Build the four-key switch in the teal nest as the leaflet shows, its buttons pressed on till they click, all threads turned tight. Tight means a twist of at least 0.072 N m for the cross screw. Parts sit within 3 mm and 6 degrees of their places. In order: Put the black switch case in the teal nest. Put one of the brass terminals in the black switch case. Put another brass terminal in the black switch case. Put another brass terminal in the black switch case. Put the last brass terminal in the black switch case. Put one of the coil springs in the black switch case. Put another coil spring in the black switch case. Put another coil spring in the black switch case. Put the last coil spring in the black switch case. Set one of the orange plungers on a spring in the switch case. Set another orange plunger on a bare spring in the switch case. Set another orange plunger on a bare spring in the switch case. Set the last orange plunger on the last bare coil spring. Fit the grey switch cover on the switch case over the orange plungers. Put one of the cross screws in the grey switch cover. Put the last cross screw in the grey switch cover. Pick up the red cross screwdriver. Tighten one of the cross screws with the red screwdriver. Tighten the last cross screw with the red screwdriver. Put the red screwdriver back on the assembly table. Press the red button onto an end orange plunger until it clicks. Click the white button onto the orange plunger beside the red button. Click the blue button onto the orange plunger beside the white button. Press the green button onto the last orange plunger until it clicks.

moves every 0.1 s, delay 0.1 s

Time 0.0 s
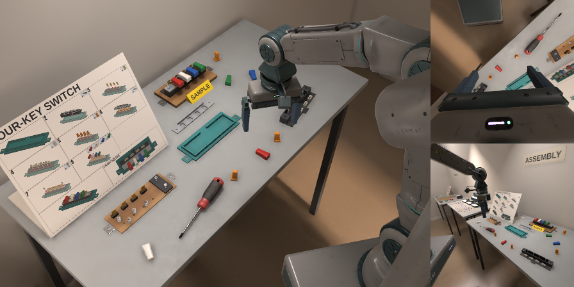C549 R533715452500600499402500480110e585619391

hold
B501500496
B505500487
B511500473
B516499458
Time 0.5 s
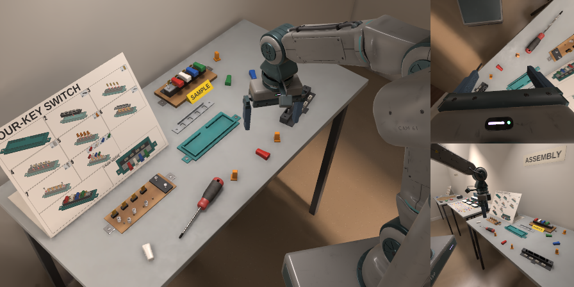C549 R535715454500600499402500482110e585619392

R501500502 B521499445
B525498435
R501500501 B528498429
B530498423
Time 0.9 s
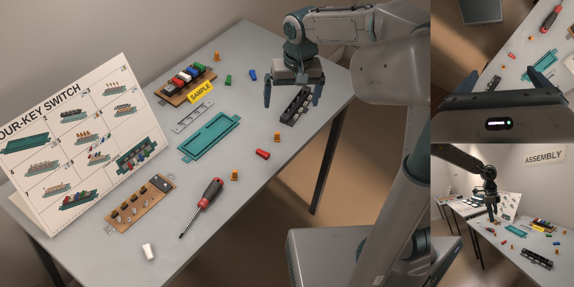C549 R550715472500600499400500498110e589619402

R501500500 B531498421
B531498419
B530498421
B528498426
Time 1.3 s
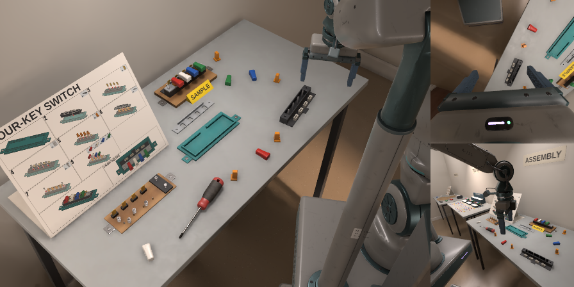C549 R577715494500600499402500520110e598619416

B526498434
B522498443
B518499455
R499500499 B513499468
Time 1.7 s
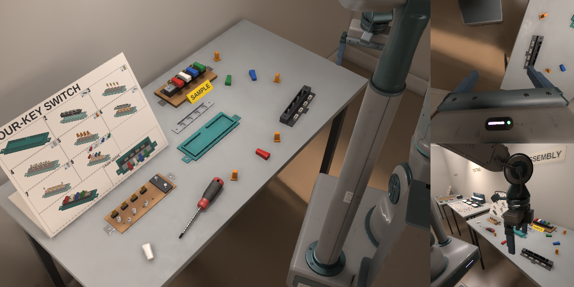C549 R601715506500600499408500538110e609619426

B508499481
B503499494
R499499499 B503499508
B506500522
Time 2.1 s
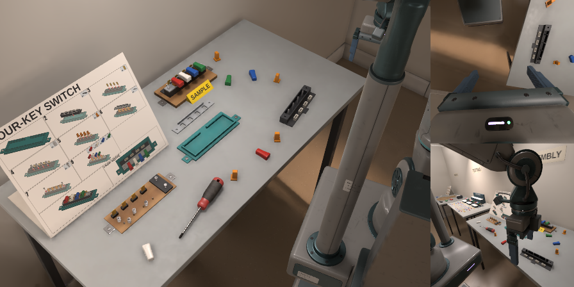C549 R608715508499600499409500542110e613619430

R499500501 B512500535
R499501501 B516500547
B519500557
B522501567
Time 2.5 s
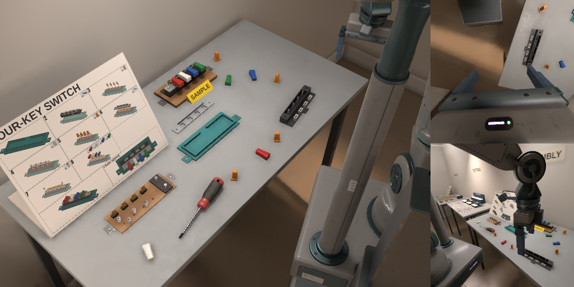C549 R598715513500600499406500533110e611619434

B525501576
R499500500 B527502582
B528502586
B528502588
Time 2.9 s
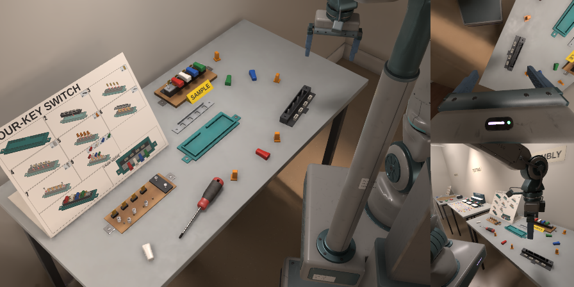C549 R576715518500600499401500513110e606619443

B528502587
B528502586
B527502581
B524502575
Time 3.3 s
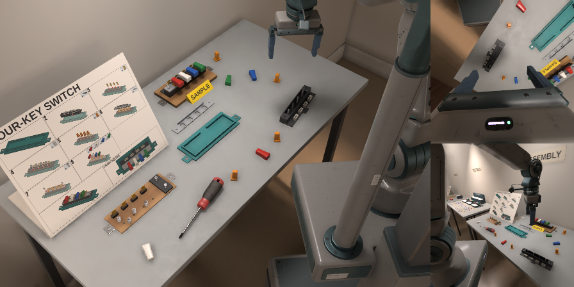C549 R551715519500600499401500490110e598619453

B521502566
B518502555
R501500501 B515501543
B511501530
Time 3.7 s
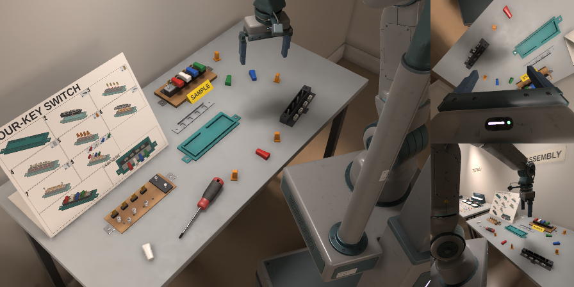C549 R532715515500600499404500473110e589619459

B507501517
R501499500
hold
hold
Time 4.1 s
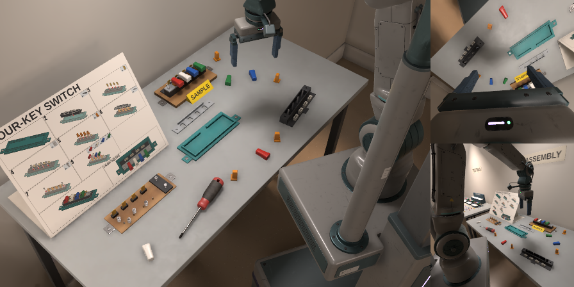C549 R528715514500600499405500468110e586619461

R500500500
hold
hold
hold
R505505502500501500460
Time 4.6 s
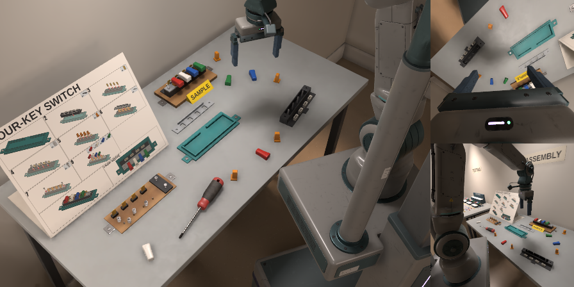C549 R528715514500600499405500468110e587619461

R511512504500504500460
R522524508500511500460
R530534511500518500468
R539543514500528500500
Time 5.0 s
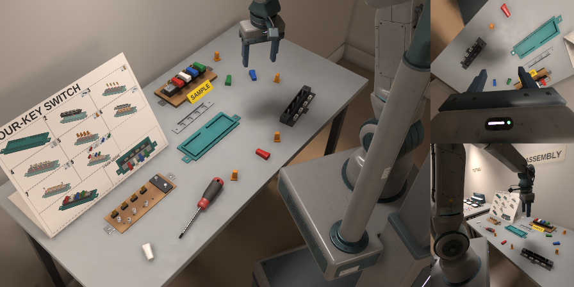C549 R533720516500600499403500475062e587619461

R544548516501534501500
R546550516501538501500
R546550516501537500500
R541547515500531500500
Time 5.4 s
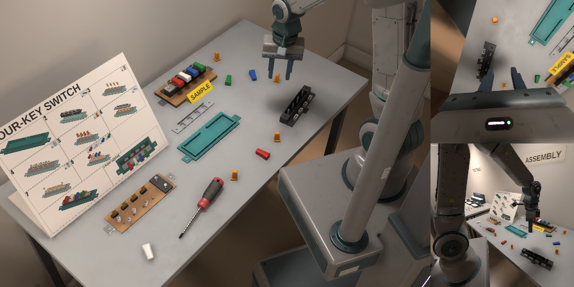C549 R550739521499600500402499520038e586621468

R535541513500524500500
R524530508501514500500
R514519504501507499500
R505509501
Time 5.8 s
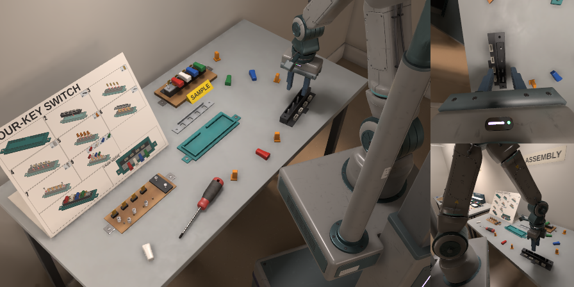C549 R564756526499600500415499553038e584625479

R502503501
R500500501
hold
hold
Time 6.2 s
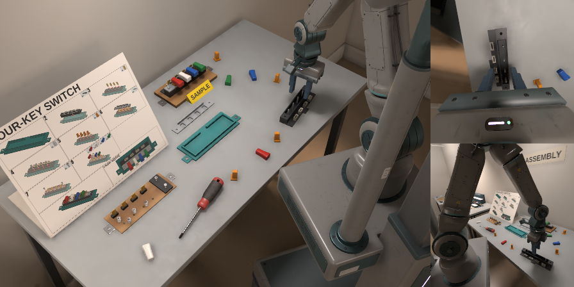C549 R566758526500600501416500554038e583626481

R500500500
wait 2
R499503501
R498507501499500501500
R498510502
R499513501
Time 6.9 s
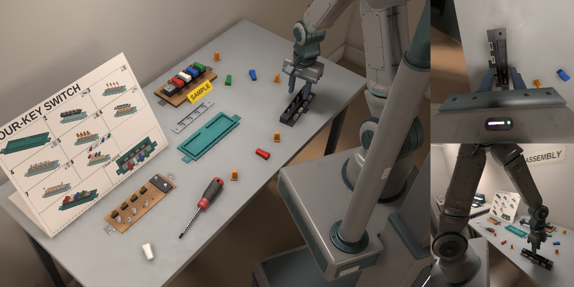C549 R565759527500600500416500554038e583627482

R499516500
R499518500
R500515500
R500510500
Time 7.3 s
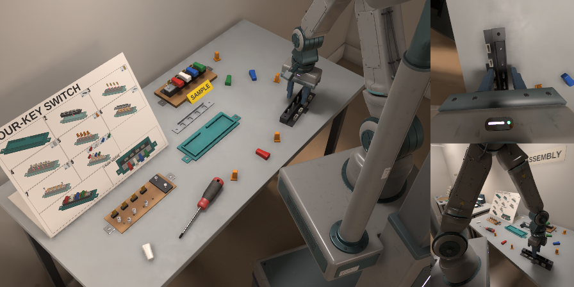C549 R565765527500600500416500554038e581630487

hold
R500502500
hold
R500501500500500500477
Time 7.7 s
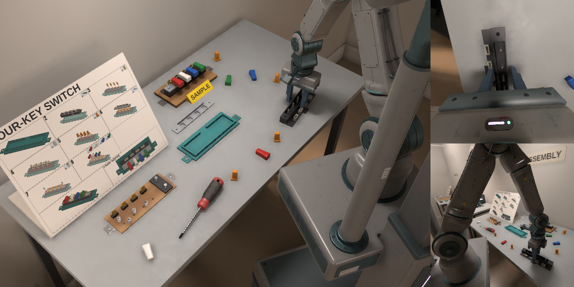C549 R565768527499600500416500554038e580632489

R500500500
hold
hold
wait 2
R497493499500498500500
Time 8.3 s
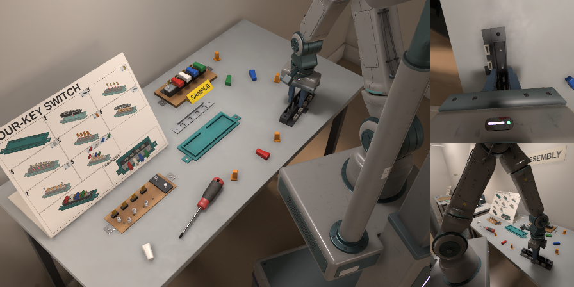C549 R565768527499600500416500554024e580632489

R493488497500494500500
R480485493500482500500
R468487488500470500500
R461490486500460499500
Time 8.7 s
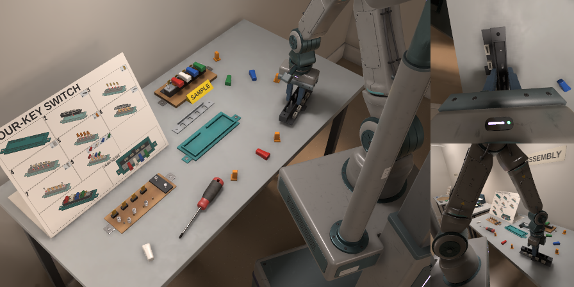C549 R561765526499600500411500545024e580630486

R461492485500455500500
R463495485500453500500
R467497485500453500500
R468497485500453500500
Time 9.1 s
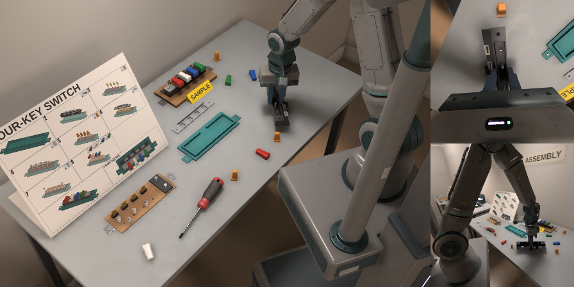C549 R546761520500600500401500485024e577629484

R470498485500453500500
R471498484500453500500
R471499484500452500500
R471499483500452500500
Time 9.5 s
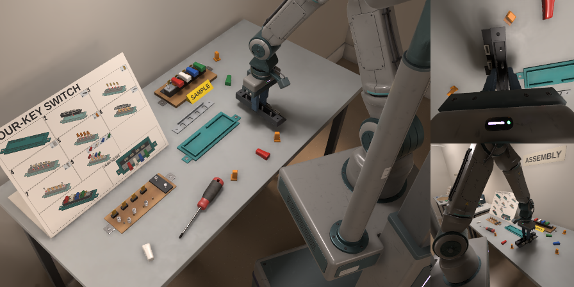C549 R533760514500600500432500427024e575631485

R471499483500453501500
R471499481500453500500
R470499481500453500500
R467500479500453500500
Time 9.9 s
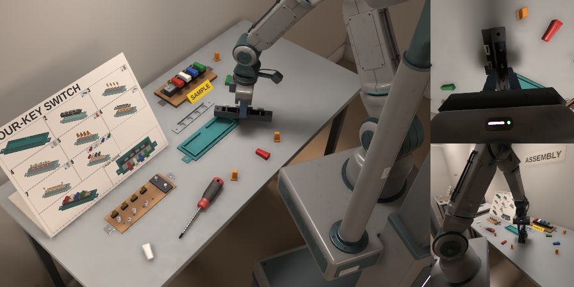C549 R521760507500600500493500400024e572633487

R466501478500453500500
R465501477500457500500e485515512
R466502478500463501500
R474504484500475501500
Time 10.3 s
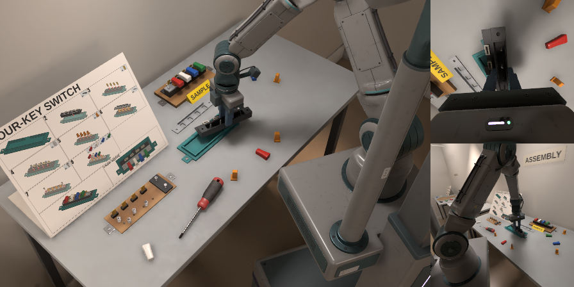C549 R507760499500600500556499417024e567638491

R484505489500487500500
R492503495500495500500
hold
R500500500
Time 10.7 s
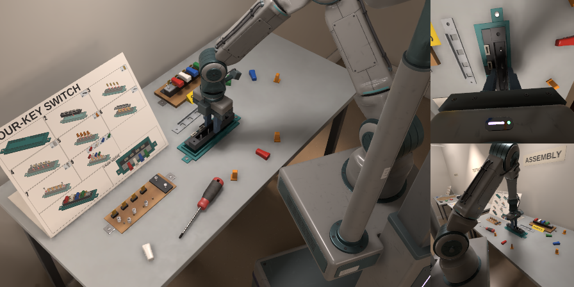C549 R499762494500600499574500433024e562642493

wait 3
R500500500
R501501500500500499500
R501503501
R501505501
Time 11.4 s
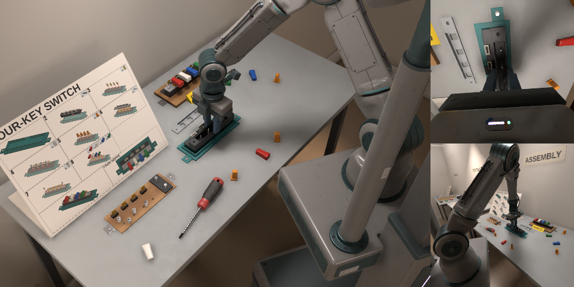C549 R499762494501600499574499433024e562642494

R500506500
R500506499
R500506500
R500506500
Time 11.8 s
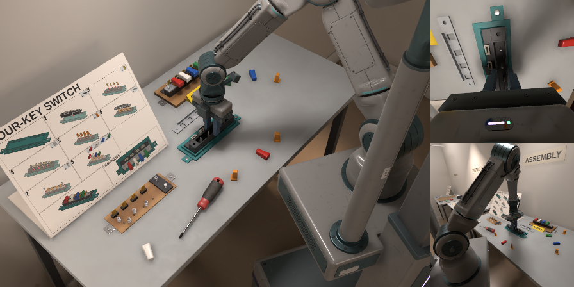C549 R499765494501600499574499433024e561643494

R500506500
R501505500
R501503500
hold
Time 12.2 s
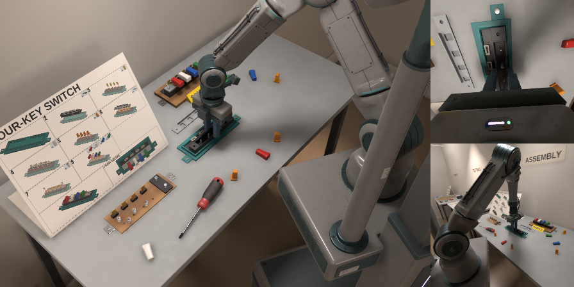C549 R499767494500600499575499433024e559645495

hold
R500500500500500500500 B500500500
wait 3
R500500500500500500510
R500500500500500500508
R500499500
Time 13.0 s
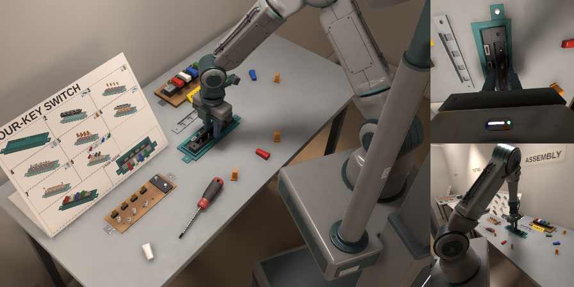C549 R499767494500600499575499433034e559645495

R500494499
R498489497501501500500
R488486485501506500500
R475486471500513500490
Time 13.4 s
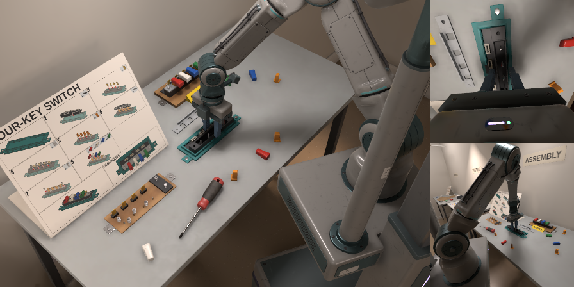C549 R499765494501600500574499433032e560644494

R463488458500521500500
R458492452500528500500
R455495448500533500500
R454495448499537501500
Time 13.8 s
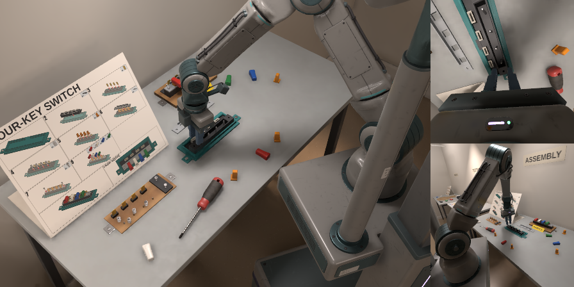C549 R486760479501600500554500416022e551643484

R455495448500540501500
R456495448500541501500
R455496448500540500500
R455496449500539500500
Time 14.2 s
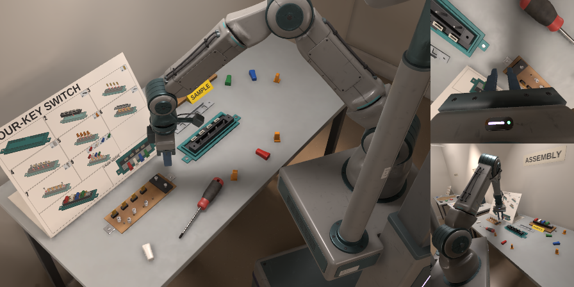C549 R467758458501600500502500400022e537648469

R455496449500537501500
R456495448500534501500
R460496453500528501500
R465499459500521501500
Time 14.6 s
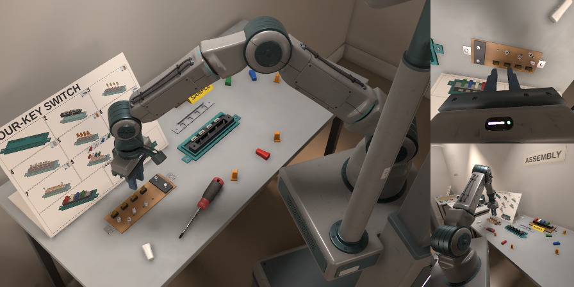C549 R448756438501600500452500412022e524658452

R475502472500513501500
R485504483500506501500
R493503494
R498501498
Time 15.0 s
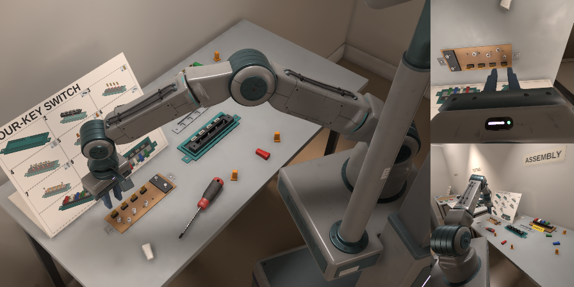C549 R437757425501600500434501425022e517669442

R500500500500500500500
hold
hold
R500508501499500500500
R500516501
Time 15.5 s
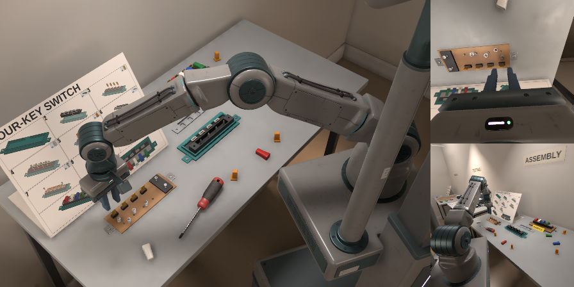C549 R436757425501600500434500425022e517670441

R500522501
R500520501
R500515500
R500509500500501500500
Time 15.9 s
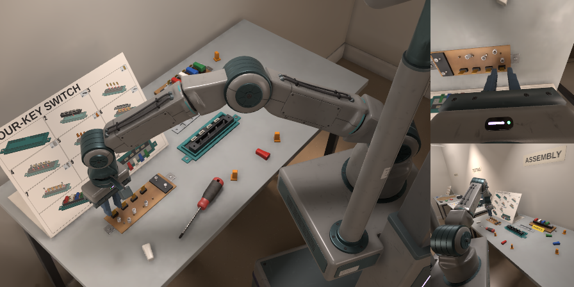C549 R436765425501600499434500425022e515673442

R500504500
R501502500500500500478
hold
hold
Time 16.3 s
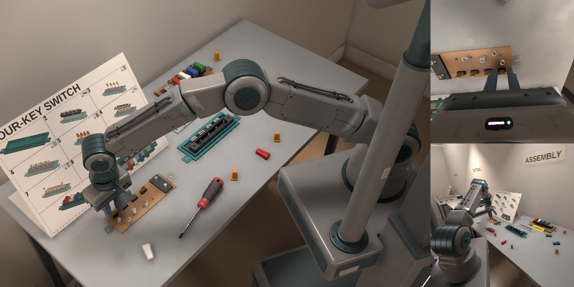C549 R436767425501600499433500425017e515674442

R500499500
hold
R500493500
R501486502
R506476509
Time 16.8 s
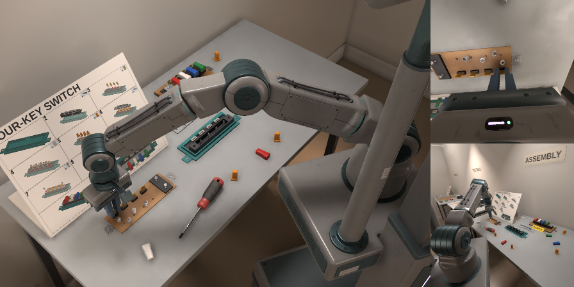C549 R436767425501600499434500425011e515674442

R514471518
R525475533
R534484545e525461531
R539493552e527465534
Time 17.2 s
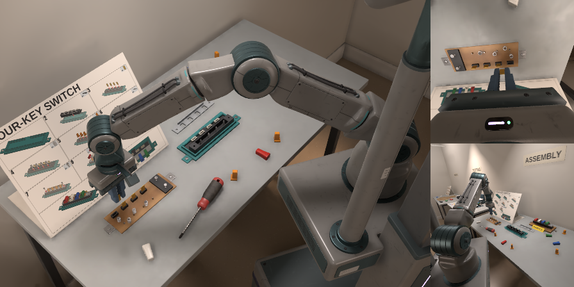C549 R441757432500600499434500425011e520663446

R540497553e527469532
R540499552
R539499552
R539499552
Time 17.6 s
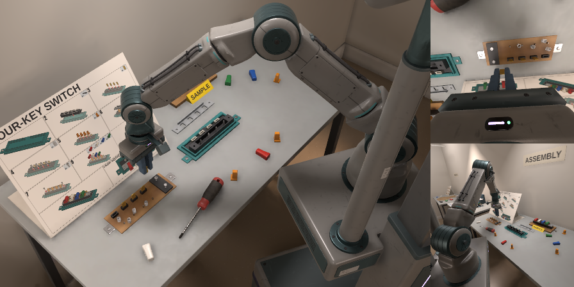C549 R458755453500600499434500425011e532650459

R539499552
R540499553
R539502551
R534508545
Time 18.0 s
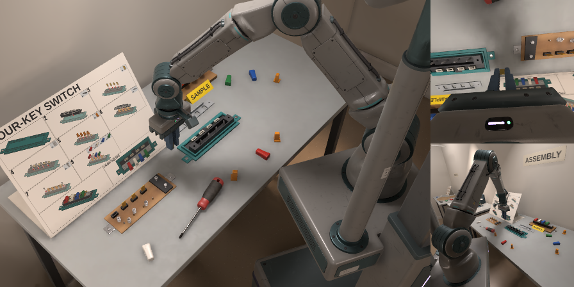C549 R474755474500600499434499425011e543642469

R527514535
R516516521
R507514509
R501509503
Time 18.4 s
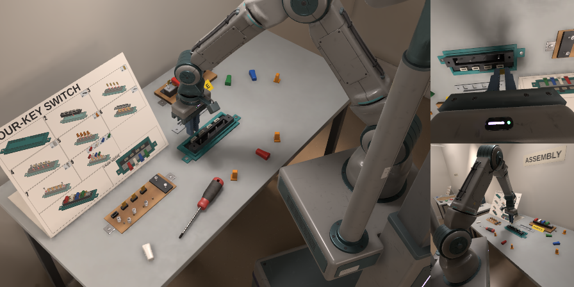C549 R486759488500600499433499425011e548641476

hold
hold
hold
R500500499
